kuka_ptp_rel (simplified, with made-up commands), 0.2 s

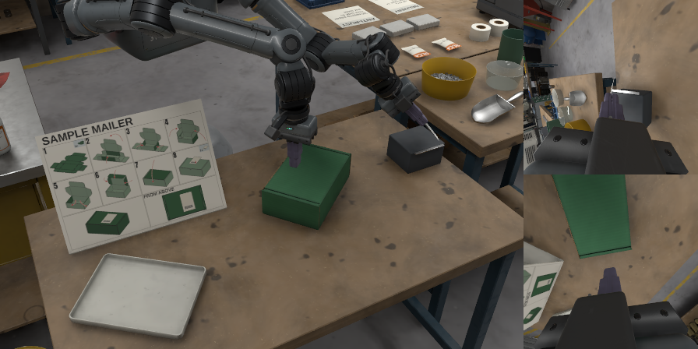R joints 109 -4 -126 61 -63 36 41, 594 -7 208, 0 4 -100, 90 45 2, 0. L joints 42 25 -15 82 -64 -97 32, 656 387 193, 44 55 -71, -38 -61 -70, 0. Torso joints 421. Base. Camera 1403 -726 1002, -63 48 -61, 62 78 -2

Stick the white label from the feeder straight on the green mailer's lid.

R: PTP_REL {A1 0.01, A2 -0.01, A3 -0.04, A4 -0.06, A5 -0.01, A6 0.04, A7 -0.05}
R: GRIP(0.2)
L: PTP_REL {A1 -2.41, A2 5.13, A3 -2.43, A4 6.66, A5 -2.73, A6 9.86, A7 -1.45}
